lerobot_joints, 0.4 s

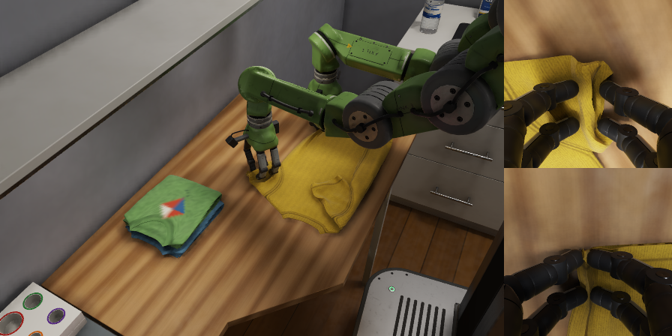R joints 5 -4 20 79 139 121 -39, 448 -231 14, -4 1 -100, -99 13 4, 1, tips 18 -10 145, 18 7 144, -18 9 144, -18 -8 144. L joints -22 24 15 46 146 105 -51, 543 11 16, -2 2 -100, 76 -65 -3, 16, tips 18 17 147, 18 -16 146, -18 -15 146, -18 17 147. Torso joints 785. Base. Camera 209 790 802, 31 -67 -68, -92 -39 -4
{"right_j1.pos": 5.3, "right_j2.pos": -3.9, "right_j3.pos": 20.5, "right_j4.pos": 79.1, "right_j5.pos": 138.6, "right_j6.pos": 121.0, "right_j7.pos": -39.3, "right_grip.pos": 1, "right_thumb_x.pos": 18.3, "right_thumb_y.pos": -10.3, "right_thumb_z.pos": 144.9, "right_index_x.pos": 18.4, "right_index_y.pos": 6.9, "right_index_z.pos": 143.7, "right_middle_x.pos": -18.4, "right_middle_y.pos": 8.6, "right_middle_z.pos": 144.1, "right_ring_x.pos": -18.4, "right_ring_y.pos": -8.2, "right_ring_z.pos": 144.4, "left_j1.pos": -22.2, "left_j2.pos": 24.4, "left_j3.pos": 14.7, "left_j4.pos": 46.0, "left_j5.pos": 146.4, "left_j6.pos": 104.7, "left_j7.pos": -51.0, "left_grip.pos": 13, "left_thumb_x.pos": 18.1, "left_thumb_y.pos": 16.7, "left_thumb_z.pos": 146.8, "left_index_x.pos": 18.4, "left_index_y.pos": -15.8, "left_index_z.pos": 146.4, "left_middle_x.pos": -18.4, "left_middle_y.pos": -15.1, "left_middle_z.pos": 146.4, "left_ring_x.pos": -18.4, "left_ring_y.pos": 16.9, "left_ring_z.pos": 146.9, "t1.pos": 784.5, "forward.pos": 0.0, "left.pos": 0.0, "turn_left.pos": 0.0}

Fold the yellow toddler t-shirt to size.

{"right_j1.pos": 5.2, "right_j2.pos": -4.6, "right_j3.pos": 20.7, "right_j4.pos": 79.7, "right_j5.pos": 138.5, "right_j6.pos": 121.1, "right_j7.pos": -39.4, "right_grip.pos": 0, "right_thumb_x.pos": 18.3, "right_thumb_y.pos": 10.1, "right_thumb_z.pos": 134.6, "right_index_x.pos": 18.4, "right_index_y.pos": -20.3, "right_index_z.pos": 128.3, "right_middle_x.pos": -18.4, "right_middle_y.pos": -19.4, "right_middle_z.pos": 128.2, "right_ring_x.pos": -18.4, "right_ring_y.pos": 19.9, "right_ring_z.pos": 127.9, "left_j1.pos": -22.0, "left_j2.pos": 23.0, "left_j3.pos": 15.3, "left_j4.pos": 47.1, "left_j5.pos": 146.1, "left_j6.pos": 105.3, "left_j7.pos": -51.4, "left_grip.pos": 0, "left_thumb_x.pos": 18.1, "left_thumb_y.pos": -16.2, "left_thumb_z.pos": 128.8, "left_index_x.pos": 18.4, "left_index_y.pos": 27.5, "left_index_z.pos": 119.2, "left_middle_x.pos": -18.4, "left_middle_y.pos": 28.3, "left_middle_z.pos": 118.6, "left_ring_x.pos": -18.4, "left_ring_y.pos": -27.5, "left_ring_z.pos": 118.8, "t1.pos": 784.2, "forward.pos": 0.0, "left.pos": 0.0, "turn_left.pos": 0.0}
